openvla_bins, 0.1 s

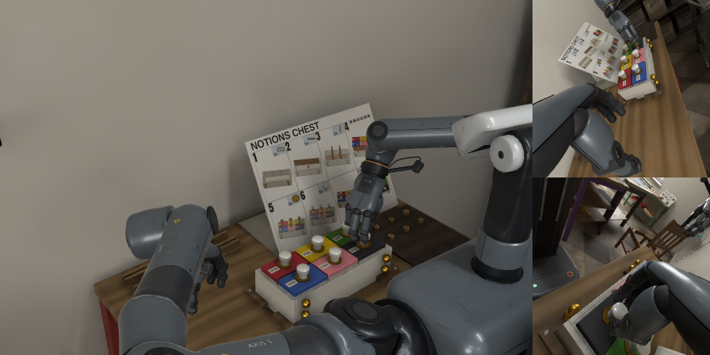R 229 130 1407, 0 87 50, -54 42 -73, 22, tips 16 27 123, 25 65 124, 6 65 124, -13 40 63. L -111 208 1096, 0 86 50, -43 45 -78, 66, tips 17 -6 124, 27 -88 125, 6 -88 125, -13 -40 67. Base. Camera 936, 0 -87 -50

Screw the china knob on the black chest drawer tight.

128 128 128 128 158 145 17 128 128 128 128 128 128 128 128 128 128 128 127 128 128 128 128 128 128 175 128 128 128 128 128 128 128 128 128 128 128 128 128 128 128
